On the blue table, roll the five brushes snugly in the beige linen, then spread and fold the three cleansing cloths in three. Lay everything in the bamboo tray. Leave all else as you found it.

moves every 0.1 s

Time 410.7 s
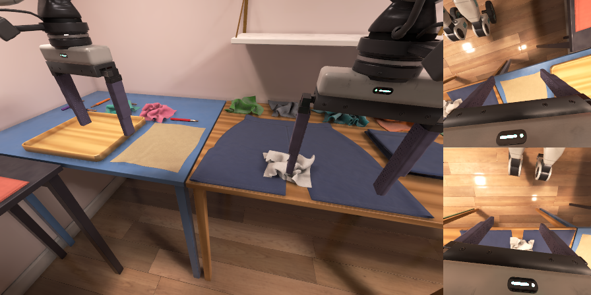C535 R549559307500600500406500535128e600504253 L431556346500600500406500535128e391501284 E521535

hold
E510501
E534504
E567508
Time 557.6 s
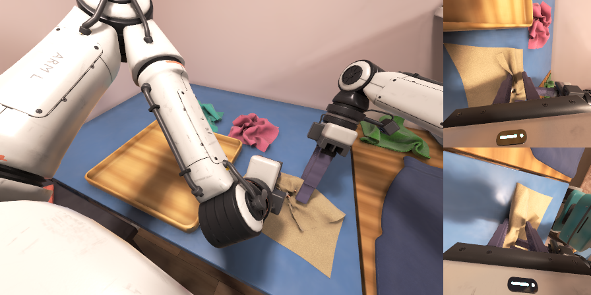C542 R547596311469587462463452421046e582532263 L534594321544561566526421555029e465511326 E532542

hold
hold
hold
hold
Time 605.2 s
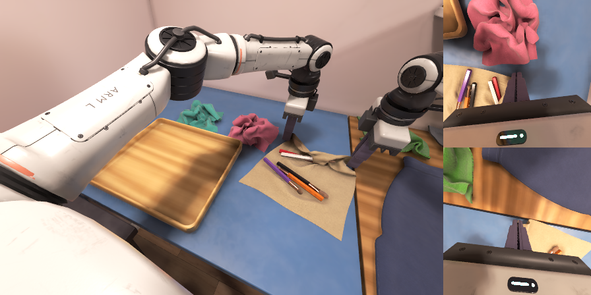C542 R592596337507598516459518411002e597523252 L554597367506599514542484589002e484525323 E532542

hold
hold
hold
hold
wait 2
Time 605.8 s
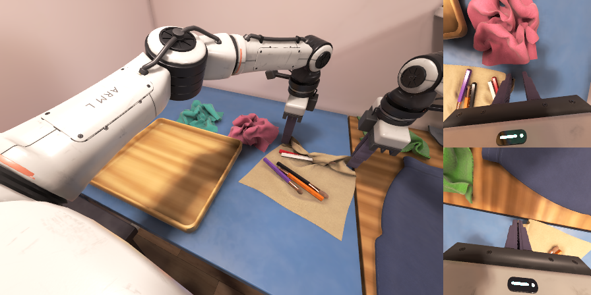C542 R592596337507598516459518411002e597523252 L554597367506599515542484589030e484525323 E532542

L500497500
L499494500499500500505
L499490499
L499488498499500500509
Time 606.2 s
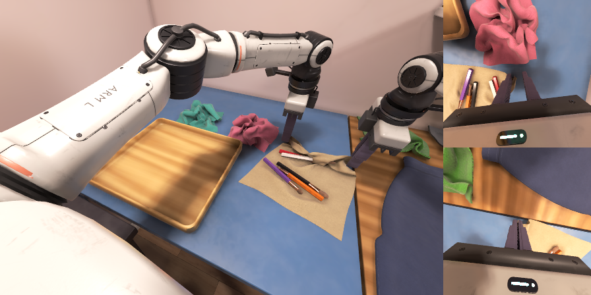C542 R592596337507598516459518411002e597523251 L554595367506599514542485590030e484525323 E532542

L499487496499500501500
L499487495499500501511
L499490492498500501500
L497494489497500501500
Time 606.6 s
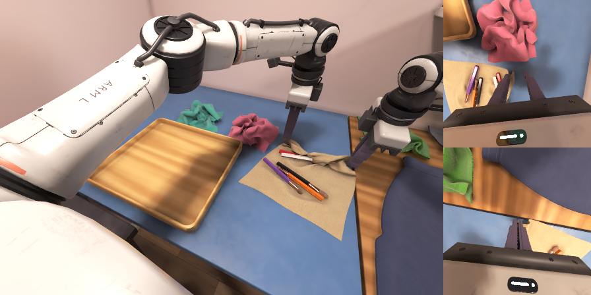C542 R592596337507598516459518411002e597523252 L554589365505599512542487590042e483522322 E532542

L497498485496500502500
L497499483496500502503e499494499
L497500482496500502500
L496500483496499502500
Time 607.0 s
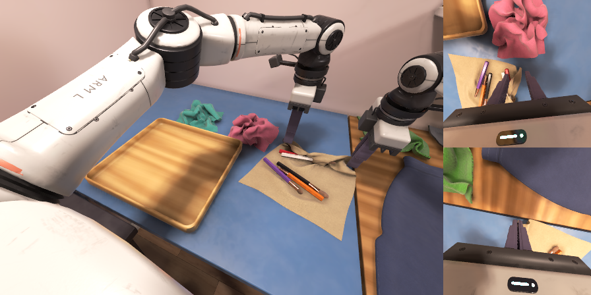C542 R592596337507598516459518411002e597523252 L552589358503600506542493590045e482520322 E532542

L497500484496500502500
L497500486496500502500
L498500489497500501500
L499500493498500501503
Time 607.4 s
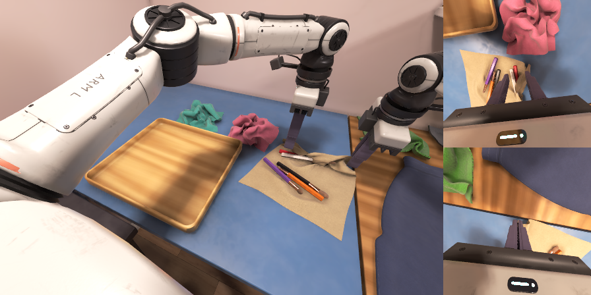C542 R592596337507598516459518411002e597523252 L551589352500600501542499591045e481519322 E532542

L499500496
hold
hold
hold
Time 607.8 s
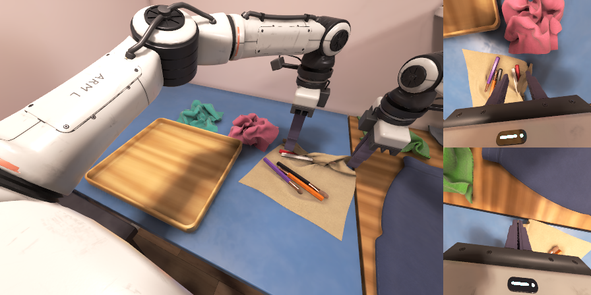C542 R592596337507598516459518411002e597523251 L551588351500600500542500591048e481519322 E532542

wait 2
L500501500
L499503500500500500495
L498505500
L497506500
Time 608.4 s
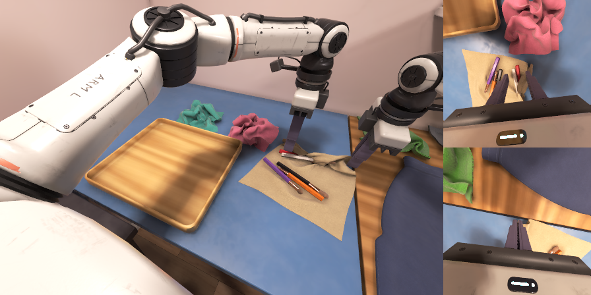C542 R592596337507598516459518411002e597523252 L550590351500600500542500591043e481520323 E532542

L496507500500500500496
L496507500
L497507500500500500496
L497508499
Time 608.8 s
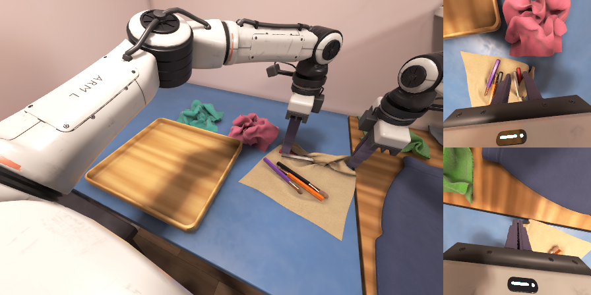C542 R592596337507598516459518411002e597523252 L549593351500600500542500591035e479521324 E532542

L498508499
L499508500
L500508500
L500508500
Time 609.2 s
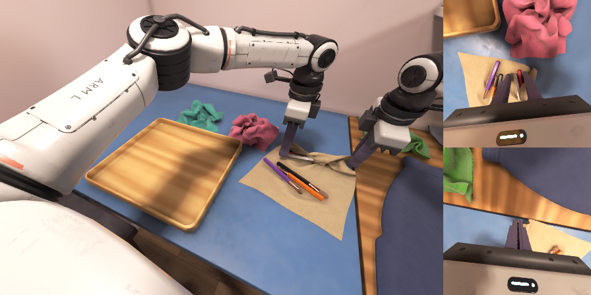C542 R592596337507598516459518411002e597523252 L548596350500600500542500591035e478523325 E532542

L500508500e500501500
L500507500e500498499
L501505500e499499499
L500503500e499501500
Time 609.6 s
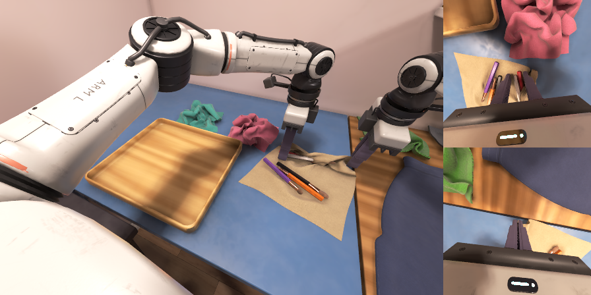C542 R592596337507598516459518411002e597523252 L548600350500600500542500591035e478523325 E532542

L500502500e499501500
Le499501500
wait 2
L500500500500500500495
hold
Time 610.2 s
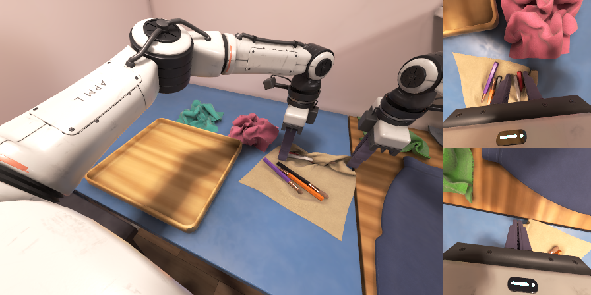C542 R592596337507598516459518411002e597523252 L548600350500600500542500591035e478523325 E532542

hold
hold
L500500500500500500495
L500500500500500500495
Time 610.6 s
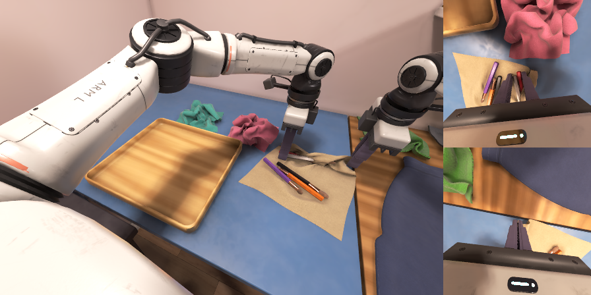C542 R592596337507598516459518411002e597523252 L548600350500600500542500591025e478523325 E532542

L500500500500500500495
hold
L500500500500500500495
hold
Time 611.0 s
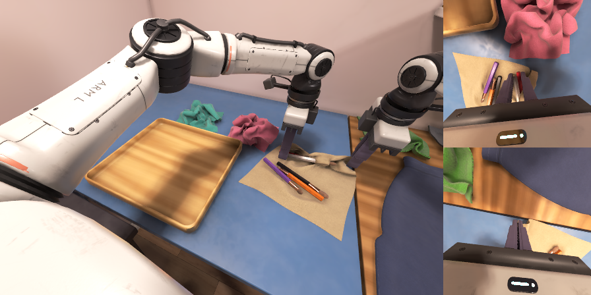C542 R592596337507598516459518411002e597523252 L548600350500600500542500591022e478523325 E532542

L500500500500500500495
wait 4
R501500500 L499499500
R501500499
R502499498 L498498501
